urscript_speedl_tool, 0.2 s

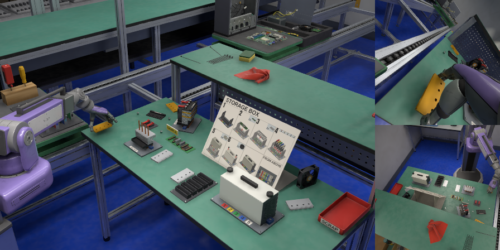R -443 1127 1859, 8 99 -11, 74 1 67, 93, tips 15 -10 122, 21 101 120, 4 103 123, -14 119 113, -30 106 95. Base. Camera 1165, 0 52 86, 100 0 0

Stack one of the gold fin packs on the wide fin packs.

speedl(in_tool([-0.086, 0.035, -0.055, 0.07, 0.00, 0.51]), a=5)
rq_move(30)
set_thumb([0.000, 0.000, 0.000])
set_index([0.000, 0.000, 0.000])
set_middle([0.000, 0.000, 0.000])
set_ring([0.000, 0.000, 0.000])
set_little([0.000, 0.000, 0.000])
set_base([0.000, 0.000, 0.00])
